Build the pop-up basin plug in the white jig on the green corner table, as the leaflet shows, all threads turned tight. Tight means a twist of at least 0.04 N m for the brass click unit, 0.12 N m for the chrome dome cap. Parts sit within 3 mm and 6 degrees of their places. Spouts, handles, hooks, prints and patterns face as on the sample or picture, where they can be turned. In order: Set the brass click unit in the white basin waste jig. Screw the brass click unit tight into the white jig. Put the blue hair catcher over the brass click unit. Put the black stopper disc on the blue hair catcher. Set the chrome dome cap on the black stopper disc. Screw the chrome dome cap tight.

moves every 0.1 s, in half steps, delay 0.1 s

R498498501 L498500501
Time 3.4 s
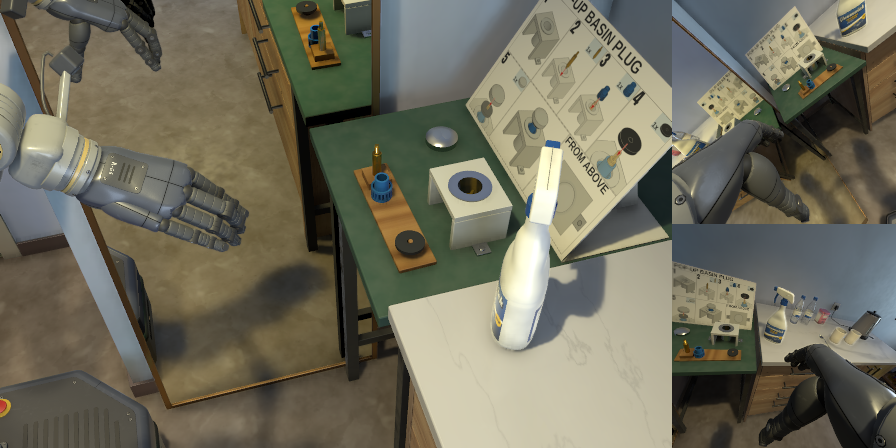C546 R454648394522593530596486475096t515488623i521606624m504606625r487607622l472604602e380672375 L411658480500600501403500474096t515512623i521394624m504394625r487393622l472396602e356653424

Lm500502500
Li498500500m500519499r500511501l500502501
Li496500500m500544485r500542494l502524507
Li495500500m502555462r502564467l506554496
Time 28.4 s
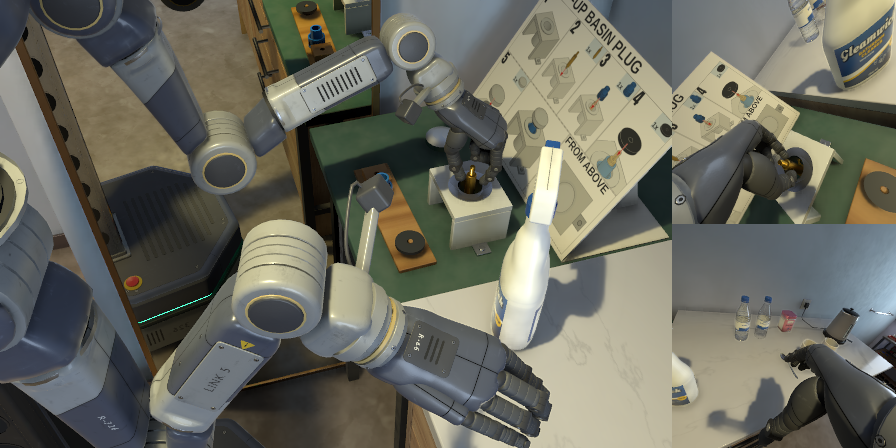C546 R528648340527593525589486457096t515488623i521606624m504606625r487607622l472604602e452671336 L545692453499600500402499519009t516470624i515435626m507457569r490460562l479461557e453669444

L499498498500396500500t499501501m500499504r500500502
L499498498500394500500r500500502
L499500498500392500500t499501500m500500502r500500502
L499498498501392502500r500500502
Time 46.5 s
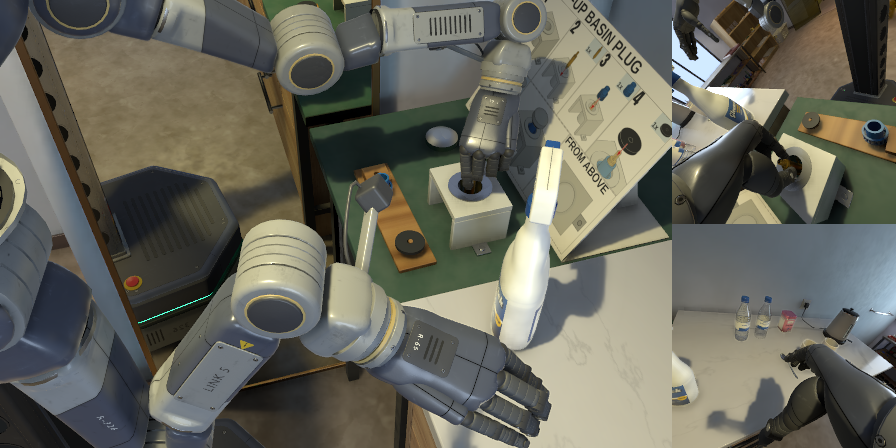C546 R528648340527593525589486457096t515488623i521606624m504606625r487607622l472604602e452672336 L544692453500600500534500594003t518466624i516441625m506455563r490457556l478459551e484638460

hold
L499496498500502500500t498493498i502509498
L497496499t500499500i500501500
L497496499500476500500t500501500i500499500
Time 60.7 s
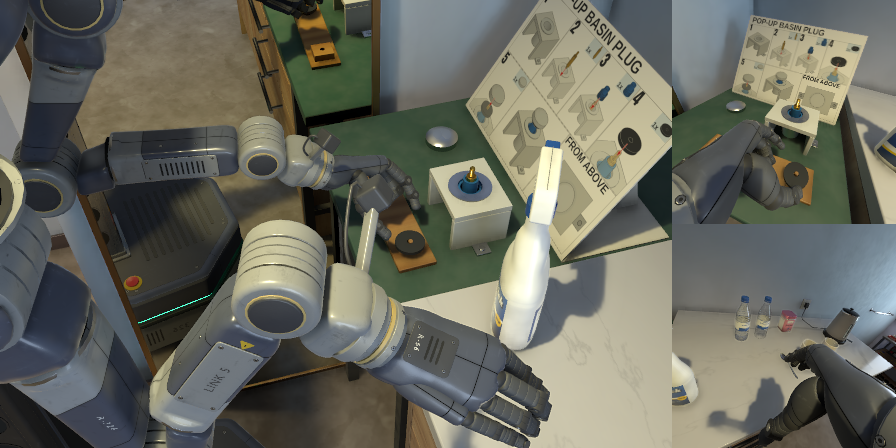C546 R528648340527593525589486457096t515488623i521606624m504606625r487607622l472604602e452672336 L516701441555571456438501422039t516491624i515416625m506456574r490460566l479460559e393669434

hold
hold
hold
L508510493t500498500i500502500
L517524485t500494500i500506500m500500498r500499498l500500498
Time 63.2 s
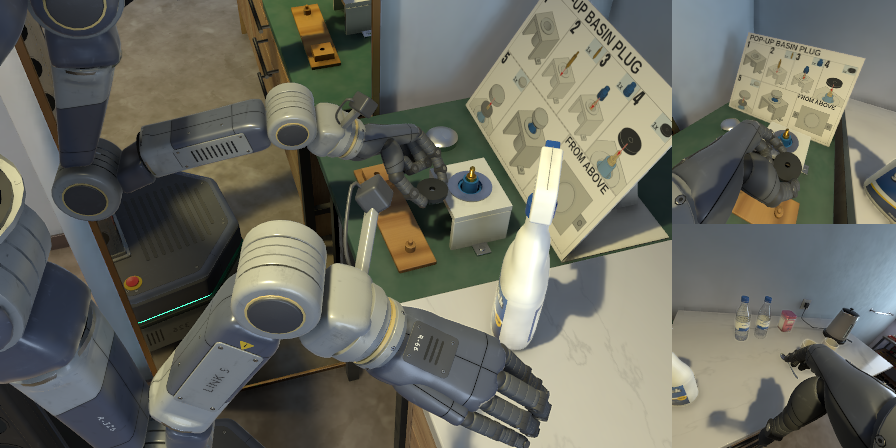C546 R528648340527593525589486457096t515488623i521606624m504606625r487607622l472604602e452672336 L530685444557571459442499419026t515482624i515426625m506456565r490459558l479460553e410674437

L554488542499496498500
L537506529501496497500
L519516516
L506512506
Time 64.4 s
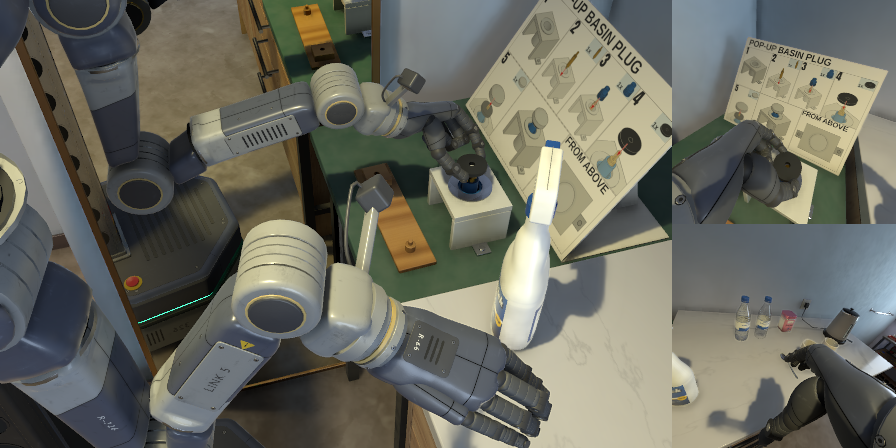C546 R528648340527593525589486457096t515488623i521606624m504606625r487607622l472604602e452672336 L543685453559571461445500416026t515482624i515426625m506455565r490458558l478459552e424675441

hold
hold
hold
L497498499
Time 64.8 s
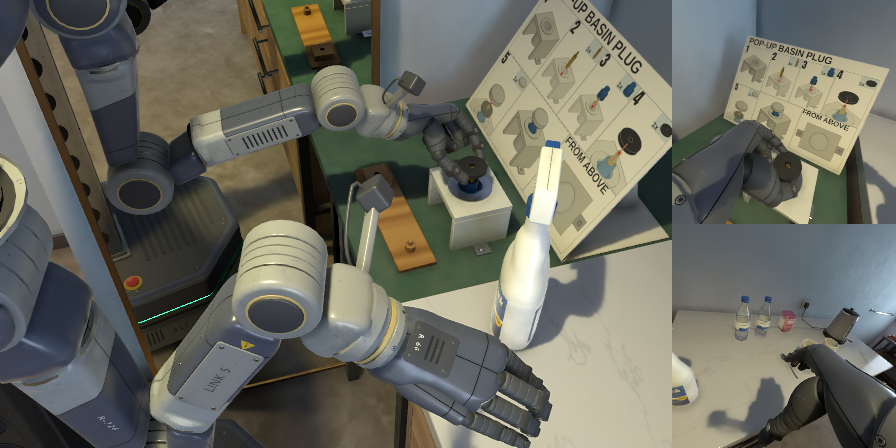C546 R528648340527593525589486457096t515488623i521606624m504606625r487607622l472604602e452672336 L543686454559571461445500416026t515482624i515426625m506455565r490458558l478459552e424675441

L497500499
L497510499
L497518499t500495500i500505500
L497514499t500498500i500502500
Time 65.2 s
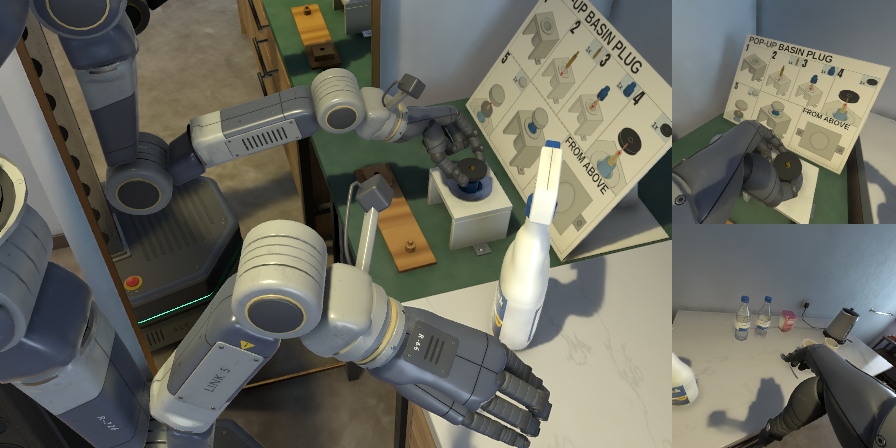C546 R528648340527593525589486457096t515488623i521606624m504606625r487607622l472604602e452672336 L543688453559571461445500416026t516482624i515426625m506455565r490458558l478459552e423675441

Lt500501500i500499500
L498500501t500502500i500498500
Lt500503500i500497500
Lt500504500i500497500
Lt500502500i500496500m500501502r500500502l500500502
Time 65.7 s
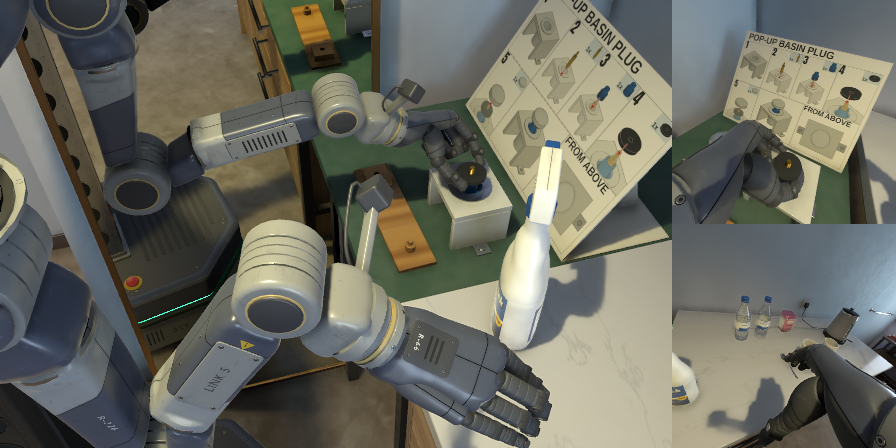C546 R528648340527593525589486457096t515488623i521606624m504606625r487607622l472604602e452672336 L543689454559571461445500416029t515484624i515424626m506455565r490458558l478459552e423675440

Lt500501500m500501505r500501504l500501504
Lm500501507
Lm500500506r500500504l500500503
Lm500500504l501500502
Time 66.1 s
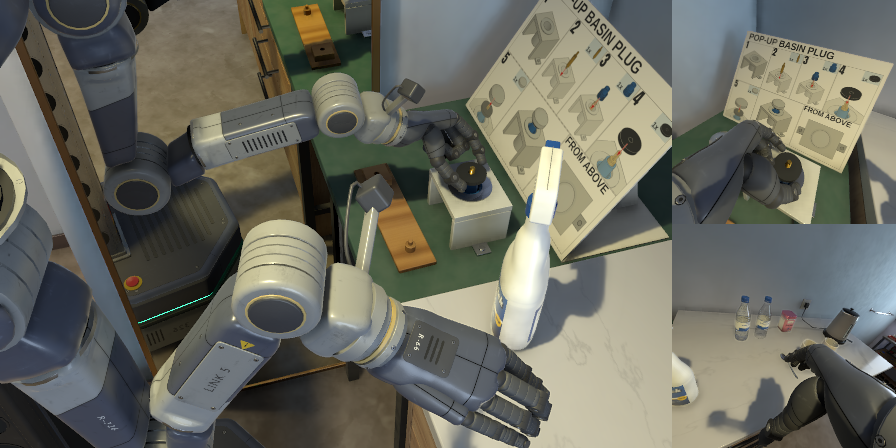C546 R528648340527593525589486457096t515488623i521606624m504606625r487607622l472604602e452672336 L543689454559571461445500416033t515486624i515420626m506457571r490459562l478460556e423675440

Lr500500502
Lm500500501r500500502l501500501
Lm500500501l500500501
Ll500500501
L497496499t500504500i500496500r500501501
L497482499501500502500t500510500i500490500
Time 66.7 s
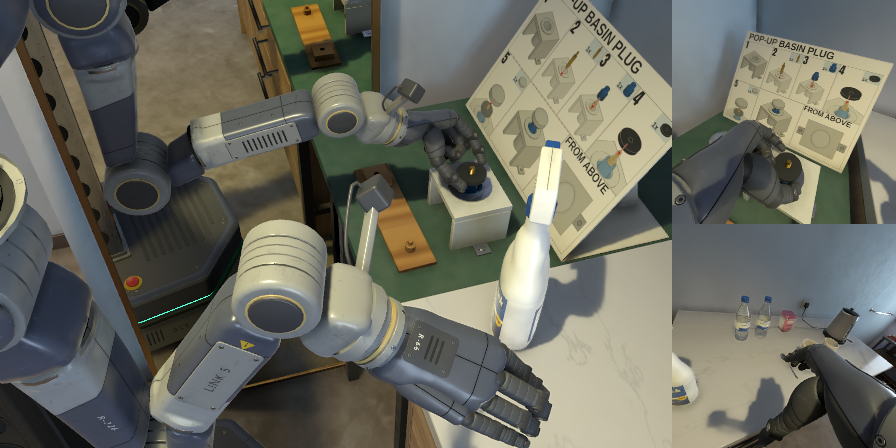C546 R528648340527593525589486457096t515488623i521606624m504606625r487607622l472604602e452672336 L543689454559571461445500416033t515486624i515420626m506457574r490459565l478460559e423675440

L497468507503498505500r500501501l501501501
L497464530507496512500
L495472557511492519500
L494496579517488527500
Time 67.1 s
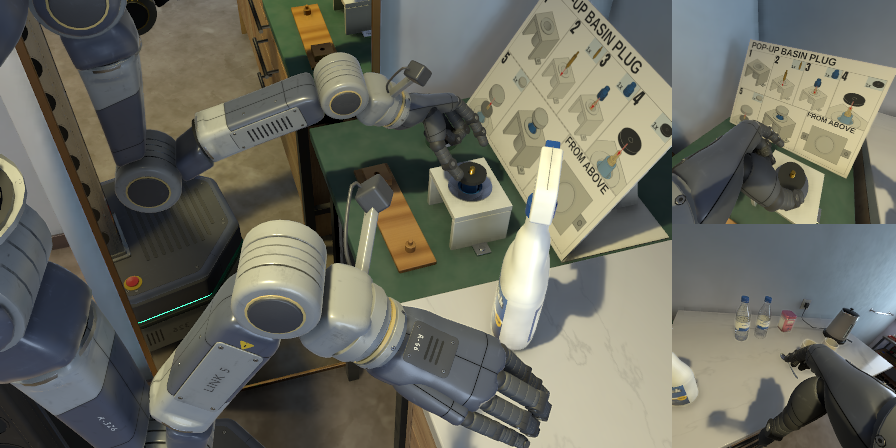C546 R528648340527593525589486457096t515488623i521606624m504606625r487607622l472604602e452672336 L543683458555576466447500415047t515496624i515410626m506457574r490460566l479461560e427675442

L494518590520486537500
L493532593521486543500
L495540592523484545500
L495546587521484546500
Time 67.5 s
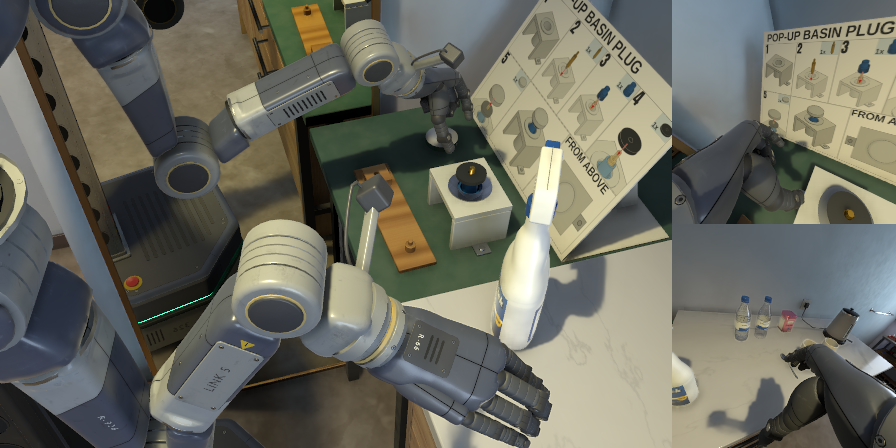C546 R528648340527593525589486457096t515488623i521606624m504606625r487607622l472604602e452672336 L541689479534593483457499410048t515496624i515410626m506457574r490460566l479461560e439673446

L494548583519486542500
L495546573515488533500
L497542560511490526500
L497532542508494516500
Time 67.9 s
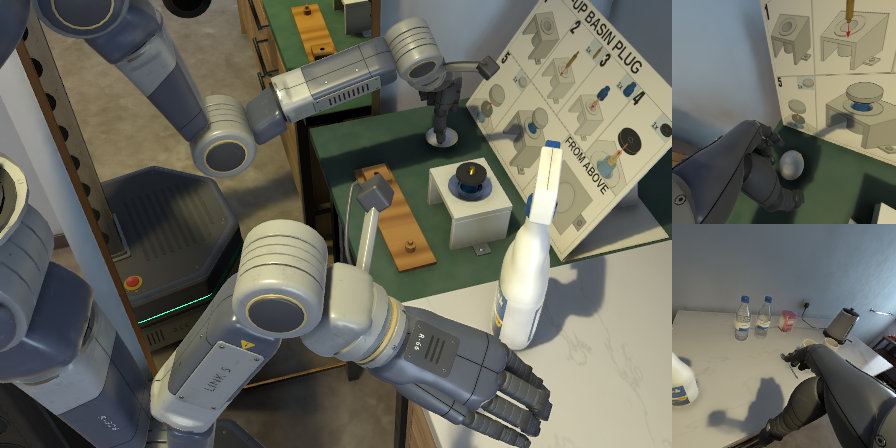C546 R528648340527593525589486457096t515488623i521606624m504606625r487607622l472604602e452672336 L540700496506600497466499406048t515496624i515410626m506457574r490460566l479461560e452668452

L497522525505496509500
L496512512502498503500
hold
hold
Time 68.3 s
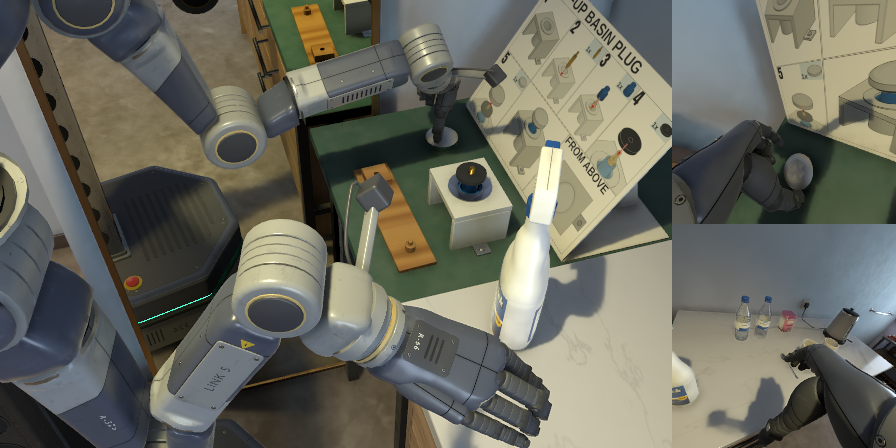C546 R528648340527593525589486457096t515488623i521606624m504606625r487607622l472604602e452672336 L539704502500600500469500405048t515496624i515410626m506457574r490460566l479461560e456666454

hold
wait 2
L498516497t500497500i500501500
L500532496t500492500i500506500m500500499r500500499l500500499
L498536497500498500500t500491500i500507500m500500501r500499500l500499500
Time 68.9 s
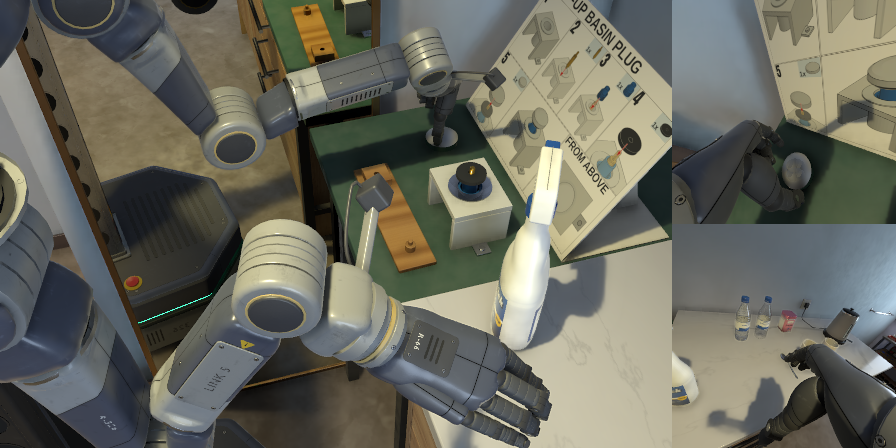C546 R528648340527593525589486457096t515488623i521606624m504606625r487607622l472604602e452672336 L539707501500600500468500405046t515495624i515411626m506457574r490460566l479461560e455666454

L499530498t500495500i500511500m500500501r500499500l500499500
L497518499t500496500i500504500l500500501
L497504499500502500500t500502500i500505500
Lt500497500m500500499
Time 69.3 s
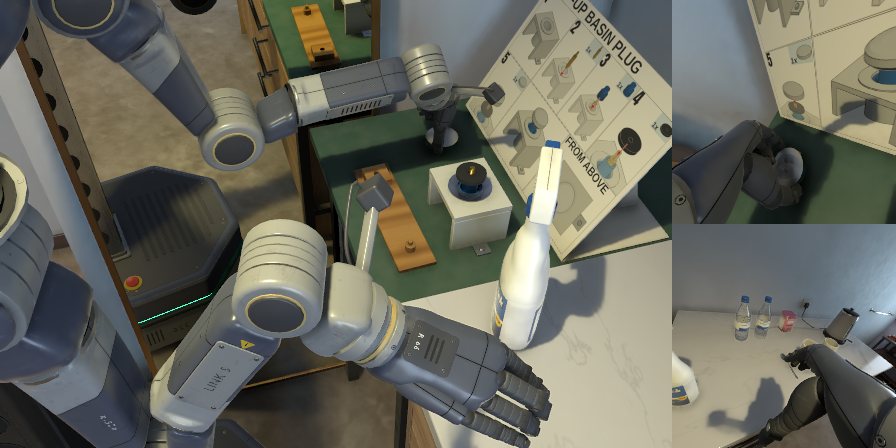C546 R528648340527593525589486457096t515488623i521606624m504606625r487607622l472604602e452672336 L539712501500600500469500405035t515488624i515419626m506457575r490459566l479461560e455666453

Lt500492499i501508499m500500497r500500497l500500498
Lt500486499i501511499l501500497
Lm500500497r500500497
L497496499t501486499i501513498m500500497r500500497l501499497
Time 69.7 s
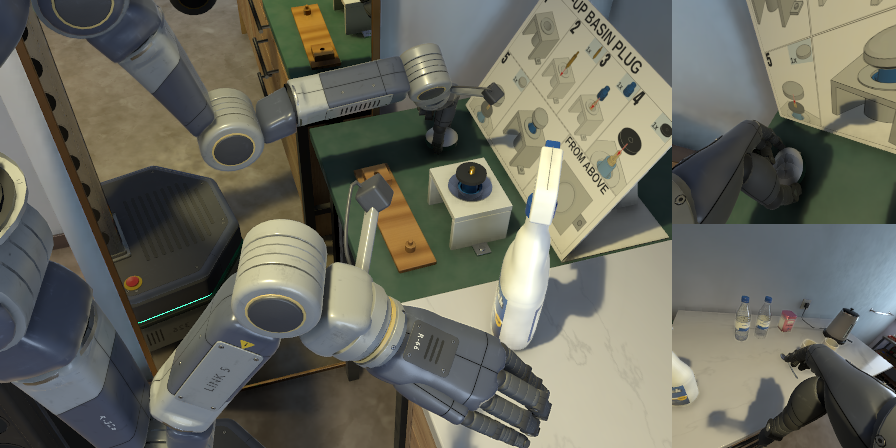C546 R528648340527593525589486457096t515488623i521606624m504606625r487607622l472604602e452672336 L539712501500600500468500405033t515487624i515421625m506457572r490459564l479461558e455667454

L498484497i501514498m500500497r500500497
L499466491500498500500m500500497l501500498
L501448474500496500500m500500497r500500497l500500498
L504436456500494500500
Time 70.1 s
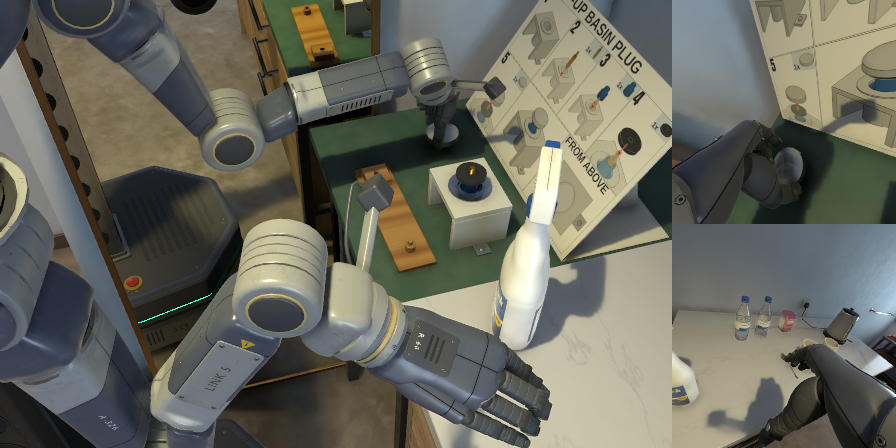C546 R528648340527593525589486457096t515488623i521606624m504606625r487607622l472604602e452672336 L539708500500600500469500405033t515486624i515421625m506456568r490459561l479460555e455666453

L508430432500490500500m500500497r500499497l500500498
L509426415500486500500
L507428404500484500500m500500497r500499498l500499498
L508434402500482500500
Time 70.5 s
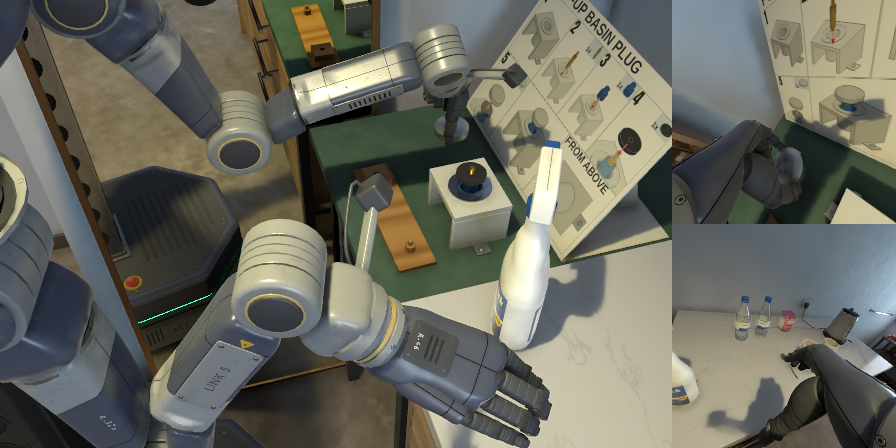C546 R528648340527593525589486457096t515488623i521606624m504606625r487607622l472604602e452672336 L541693484500600500478500403033t515486624i515421625m506456565r490459558l479460553e459665450

L510440398500482500500e544474476
L510448398500484500500m500499499r499499499l500499499
L508464409498488501500
L505482424499492503500
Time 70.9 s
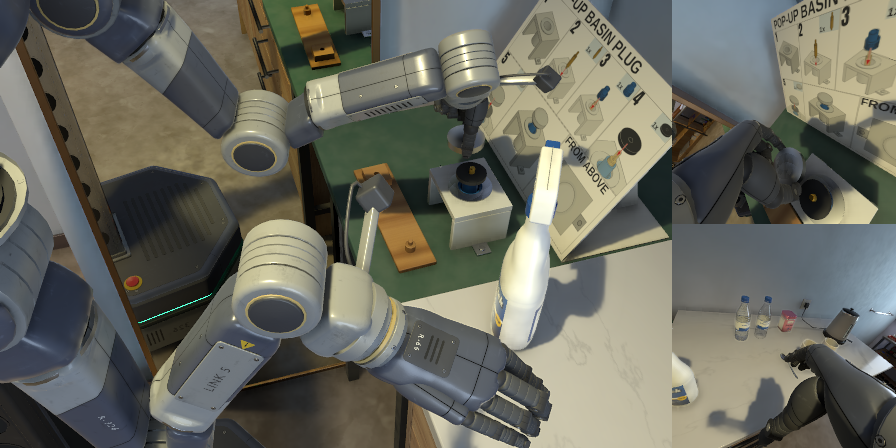C546 R528648340527593525589486457096t515488623i521606624m504606625r487607622l472604602e452671336 L543681462501600500490501401033t515486624i515421625m506456563r490458556l478459551e467661444

L505502450
L501516474498498501500
L499512491
hold
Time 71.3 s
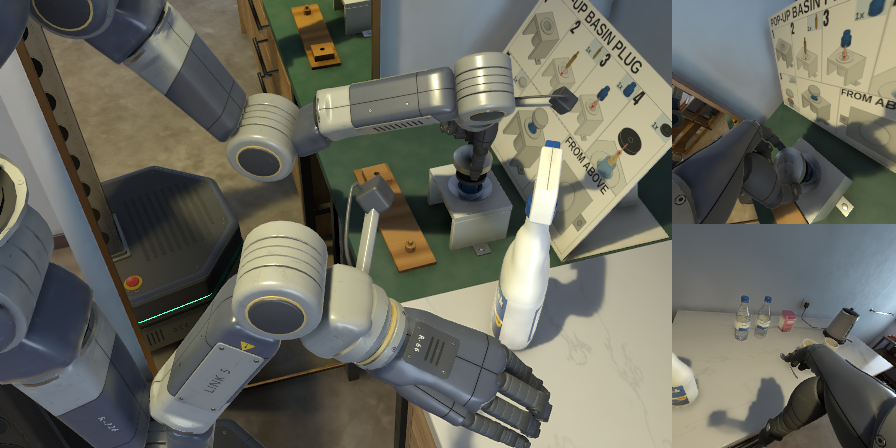C546 R528648340527593525589486457096t515488623i521606624m504606625r487607622l472604602e452672336 L544682453499600500493500400033t515486624i515421625m506455563r489458556l478458551e470658439

hold
L497498499
hold
L497502499
L500506500
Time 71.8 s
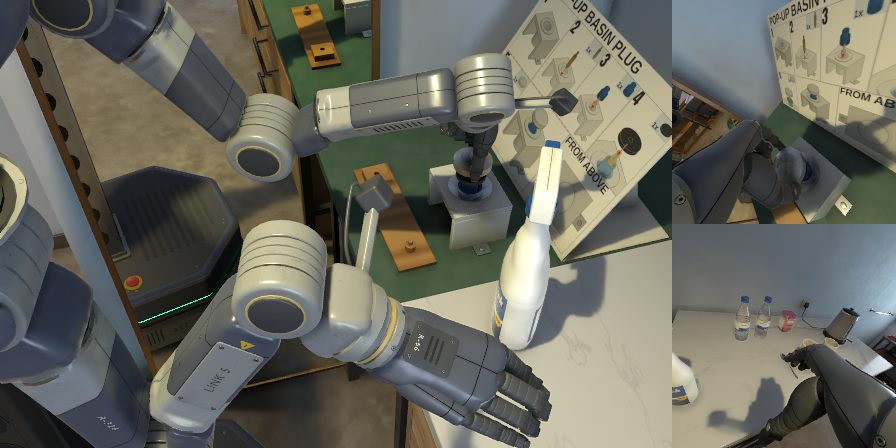C546 R528648340527593525589486457096t515488623i521606624m504606625r487607622l472604602e452672336 L544682453500600500493500400033t515486624i515421625m506455563r489458556l478458551e470658439

L498508501
L498508501
L498506501
L497504499
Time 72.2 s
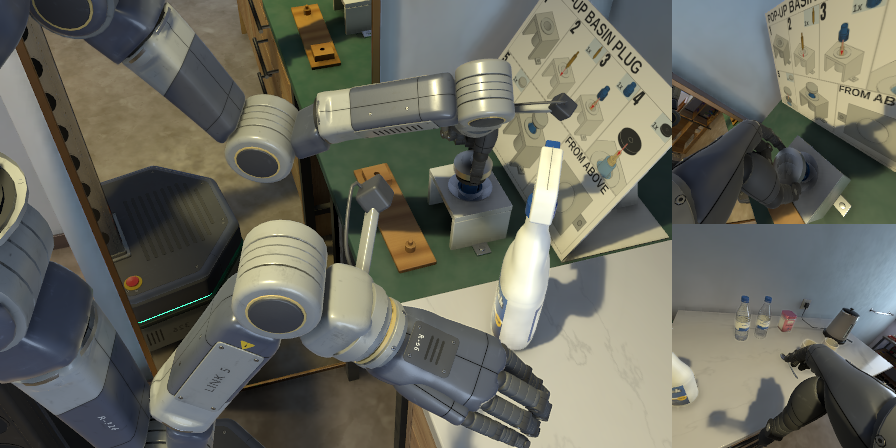C546 R528648340527593525589486457096t515488623i521606624m504606625r487607622l472604602e452672336 L545684453500600500493500400033t515486624i515421625m506455563r489458556l478458551e470659439

L497502499
hold
hold
hold
L496502500502506499500t500485498i501515498r500499500
